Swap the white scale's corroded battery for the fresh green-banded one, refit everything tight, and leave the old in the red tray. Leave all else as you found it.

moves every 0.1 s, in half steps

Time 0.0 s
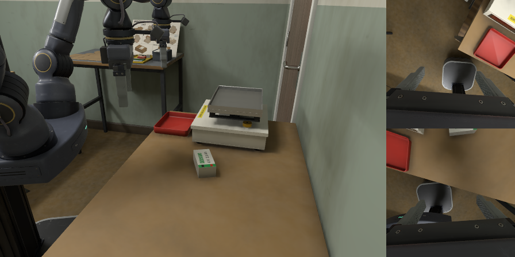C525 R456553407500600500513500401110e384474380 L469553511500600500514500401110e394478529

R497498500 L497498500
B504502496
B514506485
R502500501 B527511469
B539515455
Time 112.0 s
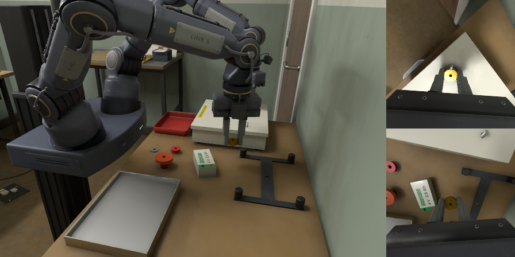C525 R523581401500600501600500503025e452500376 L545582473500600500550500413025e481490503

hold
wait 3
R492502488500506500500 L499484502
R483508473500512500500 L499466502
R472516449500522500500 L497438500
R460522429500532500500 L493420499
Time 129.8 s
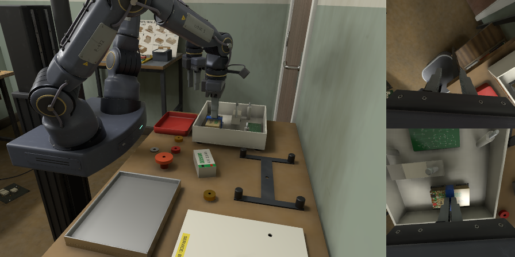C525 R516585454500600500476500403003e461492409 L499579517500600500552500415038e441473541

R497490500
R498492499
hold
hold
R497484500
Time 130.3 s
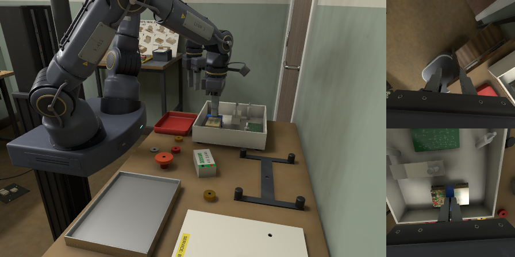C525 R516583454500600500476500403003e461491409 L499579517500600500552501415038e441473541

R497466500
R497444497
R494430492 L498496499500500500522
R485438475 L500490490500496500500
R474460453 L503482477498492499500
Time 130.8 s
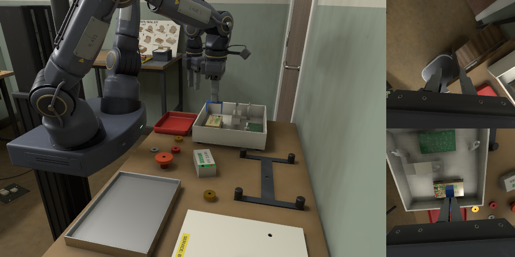C525 R515570452500600500477500403003e455487407 L499579517499600500553500415039e441473541

R459478427 L511484449500484500500
R450492410 L518490424500474500500
R446498402 L523496402500468500500
R446500404 L526498389500464500500
R448504406 L527500385500462500500e539502405
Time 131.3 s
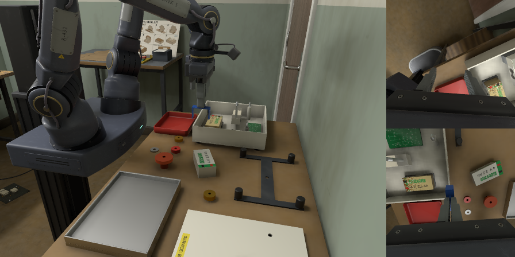C525 R502567428500600500476500403003e437480395 L505576495499600500572501431060e450473527

R448506406 L529502386498462499500
R446508404 L528500384500462497500
R448508406 L527500385498462499500
R448508406 L527502395498464499500
R446510404 L525508407498466499500
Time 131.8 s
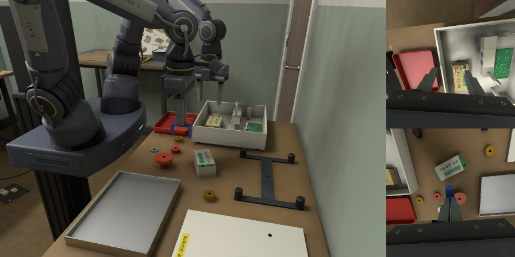C525 R490569405500600500477500403003e419477388 L512577467500600500591500458060e458477501

R447510407 L516524433498472499500
R447508407 L511544458498478499500
R447508407 L505556481500488500500
R448508406 L501556496500496500500
R447508407 L497540503
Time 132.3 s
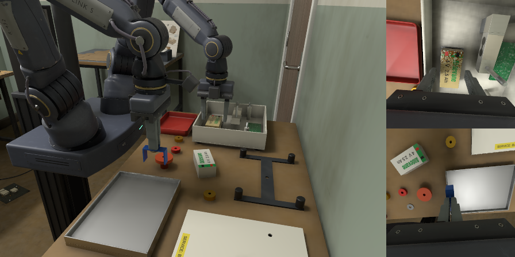C525 R475572376500600500477501403003e407476389 L516589453500600501597501476060e463483488

R449508411 L499520504
R453510415 L499508504
R460514426
R472522452
R487522479
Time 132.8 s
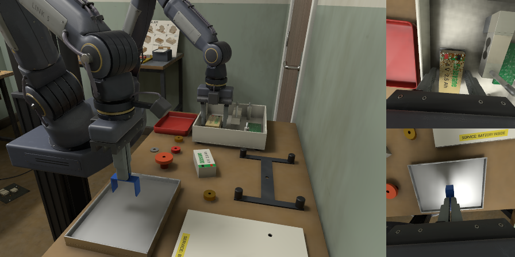C525 R463577355500600501476501403003e405476388 L516592453500600500597500476060e464484487

R494514495
R497504500
hold
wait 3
R499498504
R501498506 L500498503
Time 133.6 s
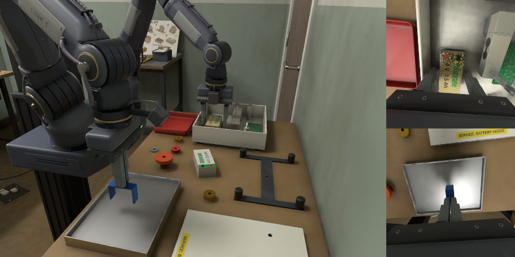C525 R463579354500600500476500403003e406476387 L516592454500600500597500476060e464484487

hold
hold
hold
L497500503
L498500506500500500460
L498500506500500500460
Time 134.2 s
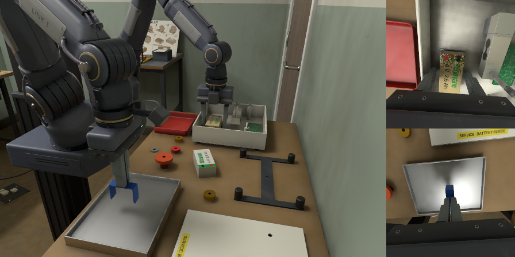C525 R463579355500600500477500403003e406476387 L516592454500600501597500476060e464484487

L499500504498500499460
L499498502498500499460
L499498502500500500460
L499498502500500500490
L499496502499500502490
L499482502500500500490
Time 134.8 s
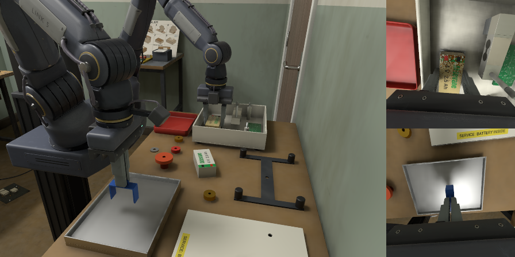C525 R463579355500600500477500403003e406476387 L516592454500600500597500476044e464484488

L499464502
L492440504
L482424506
L459434515
L434456526
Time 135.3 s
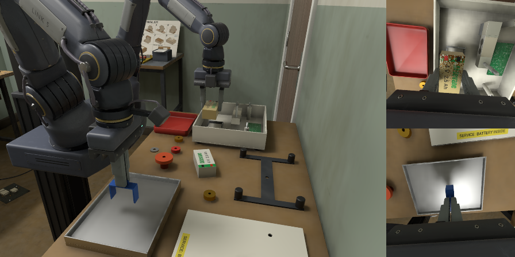C525 R463579355500600500477500403003e406476387 L511577456500600500597500476044e457478494

L412482534
L403502537
L407528535
L422544529
L448540519
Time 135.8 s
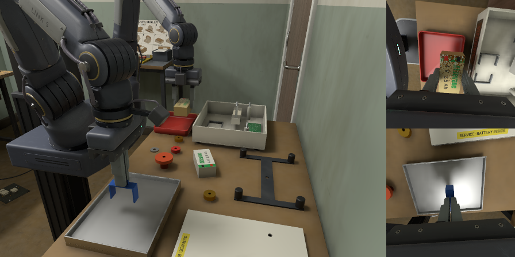C525 R463579355500600500476500403003e406476387 L490580463500600500597500476044e445472505

L467528515
L484514507
hold
hold
hold
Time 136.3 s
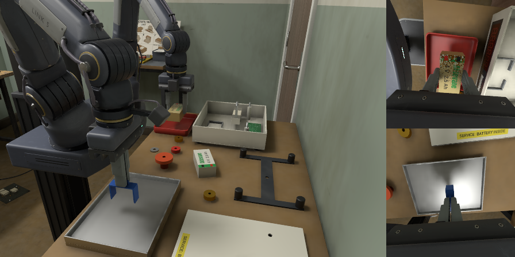C525 R463579355500600500477500403003e406476387 L484585465500600500597500476044e444472505

L500510503
L499526502
L499534502
L499532502
L497524503
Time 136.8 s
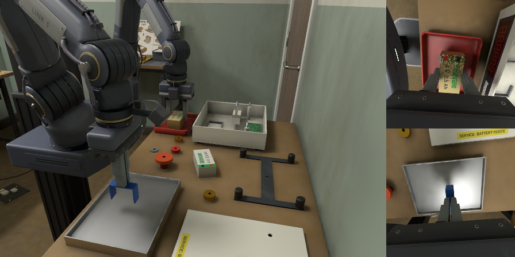C525 R463579354500600500477500403003e406476387 L484593465500600501597500476044e447474500

L497516503
hold
hold
L499500502499500502512
hold
hold
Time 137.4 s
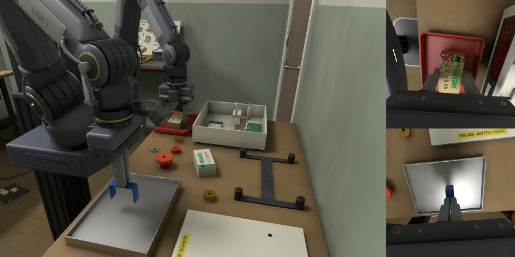C525 R463579355500600500477500403003e406476387 L484594465500600500597501476054e448474498

hold
L499498502
L500486503
L500470503
L499446502500498500500
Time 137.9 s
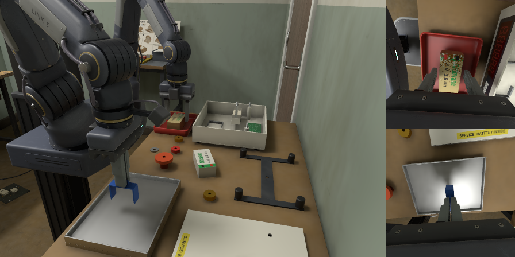C525 R463579355500600500477500403003e406476387 L484592465499600500597501476056e447474500

L499430494500496500508
L507436475500492500500
L515450450501490498500
R499498502 L523468421501488498500
L530482400500484500500
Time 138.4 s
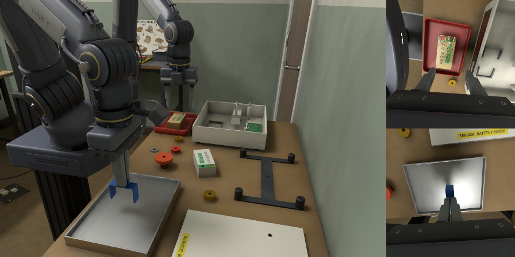C525 R463579355500600500476500403003e406476387 L488577455500600500599500484064e443473500

L534492389500482500500
L536498387498482499500
L534502389498484499500
L534506389497484500500
L536516390497482500500
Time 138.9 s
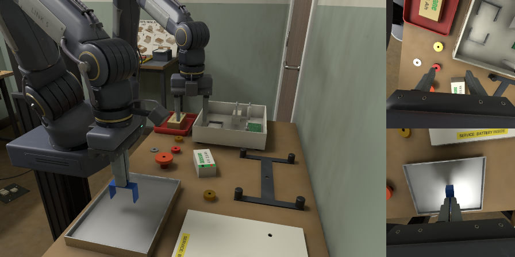C525 R463579355500600500477500403003e406476387 L498577424500600500600500500064e449484475

L535524391498482499500
L529528405498484499500
L525530422498488499500
L517528454498492499500
L506526479498494499500
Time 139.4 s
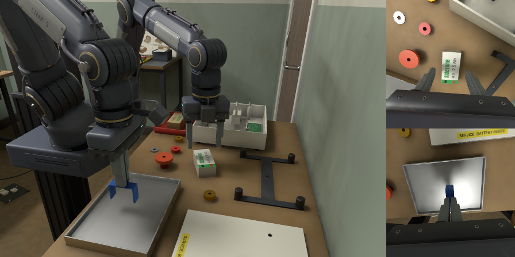C525 R463579354500600500476500403003e406476387 L505584400500600501599500513064e457503458

L502514494
hold
hold
hold
L499508502
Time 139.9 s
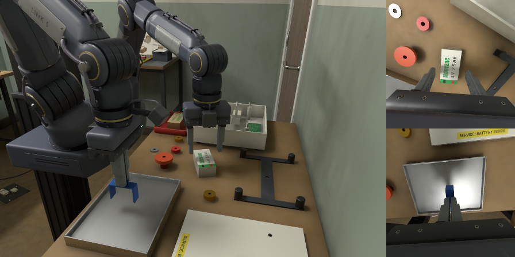C525 R463579355500600500476500403003e406476387 L506586399500600500599500515064e457504457

L497520503
L496532505
L497536503
L497530503
L497516503
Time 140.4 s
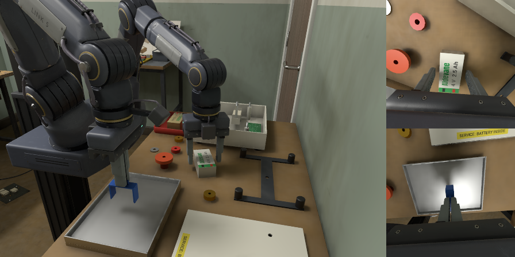C525 R463579355500600500476500403003e406476387 L505595399500600500599500515064e458507455

L497504503
hold
hold
L499500502500500500460
L499500502500500500460
L499498502500500500460
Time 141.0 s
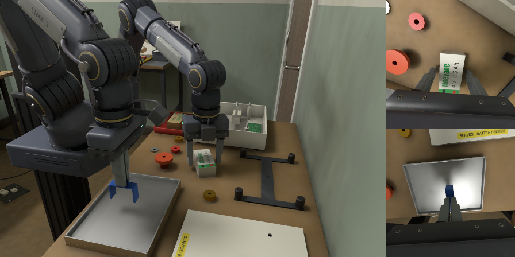C525 R463579355500600500476500403003e406476387 L505595399500600500599500515064e458507455

hold
L500498503500500500460
L500498503500500500490
L499498504500500500490
L497498503500500500490
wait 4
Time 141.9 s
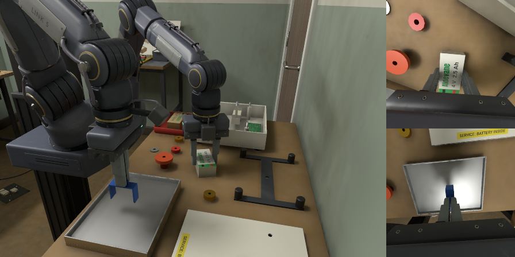C525 R463579355500600500477500403003e406476387 L505595400500600500599500515044e458507455

L499486502500508500500
L499472504500522500500
L501454514500548500500
L504444527500574500500
L506448536499584502500
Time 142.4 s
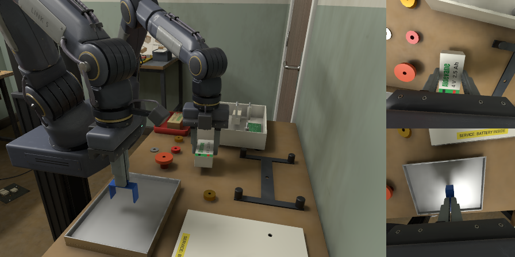C525 R463579355500600500476500403003e406476387 L506587402500600500598500480044e459502460

L507456545499588502500
L509460549500588500500
L509462552500590500500
L508468553500588500500
L508476556500588500500
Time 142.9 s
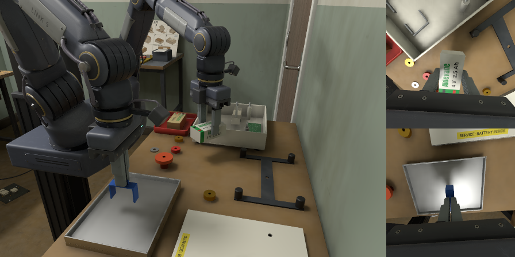C525 R463579355500600500477500403003e406476387 L508577415500600500551500414044e464492474

L509486559500590500500
L510494560500590500500
L512496561500588500500
L511496563500590500500
L509496562500590500500
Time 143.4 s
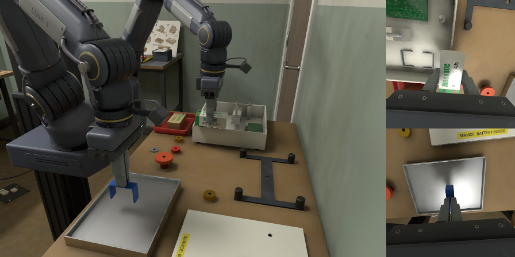C525 R463579355500600500477500403003e406476387 L511576431500600500469500405044e469486490

L510496560500588500500
L512496561500590500500
L510498560500588500500
L509502559500588500500
L510510557500588500500
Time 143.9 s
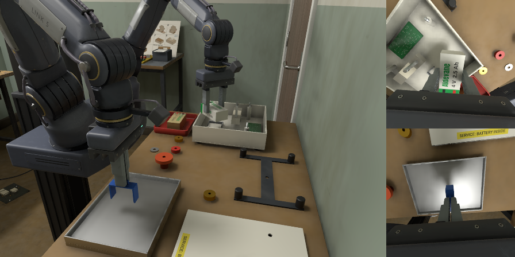C525 R463579355500600500477500403003e406476387 L515576447500600500409500459044e474484505

L506526546500586500500
L503542534500586500500
L502540517501562498500
L501530506500536500500
L497514500500516500500
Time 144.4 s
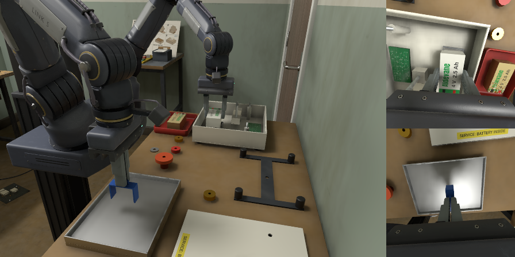C525 R463579355500600500476500403003e406476387 L516586454500600500402500521044e479487511

hold
hold
L499496504500500500500
hold
hold
L499498502
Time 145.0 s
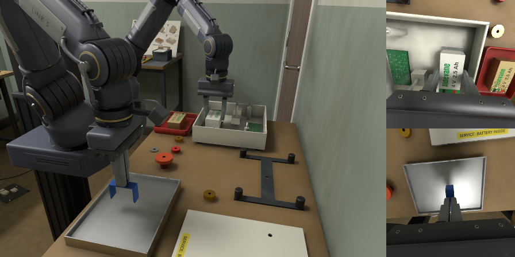C525 R463579355500600500477500403003e406476387 L516586454500600500403500523044e480487511

L499500502
L499504502
L499506502
L499508502
L499510502
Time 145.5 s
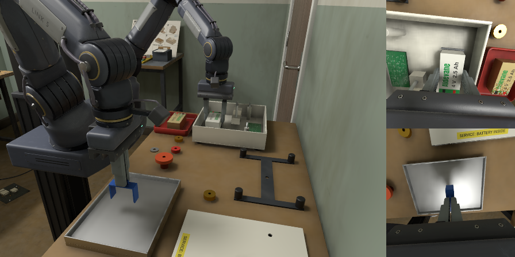C525 R463579355500600500477500403003e406476387 L516589454500600500403500523044e480488510

L499510502
L497510503
L496510502
L499510502
L499504502
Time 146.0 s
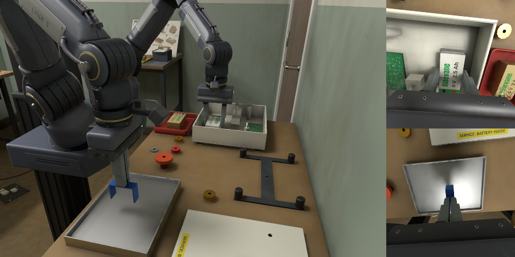C525 R463579355500600500477500403003e406476387 L516592454500600500403500523044e482489509

hold
hold
L499502502500500500512
hold
hold
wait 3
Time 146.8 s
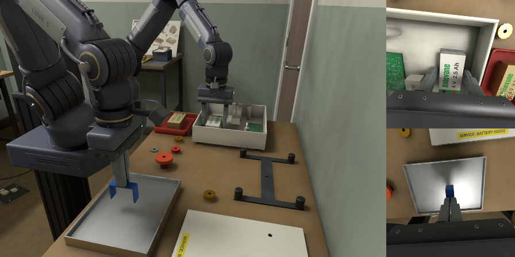C525 R463579355500600500477500403003e406476387 L516592454500600500403500523056e482489509

R502496510 L496490502
R509496520 L496478502
R520494539 L497458503500498500500
R530492561 L501436506500494500500
R539490581 L499434523500488500500
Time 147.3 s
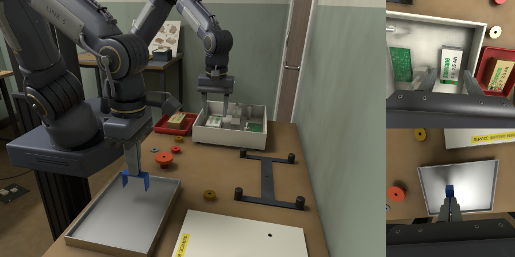C525 R467578363500600500476500403003e407476388 L516584454500600500402500521056e479486512

R545488591 L498454547500482500500
R548488596 L494474573500476500500
R549488595 L492490595500470500500
R549488597 L492496607500466500500
R548488593 L494498609500466500500
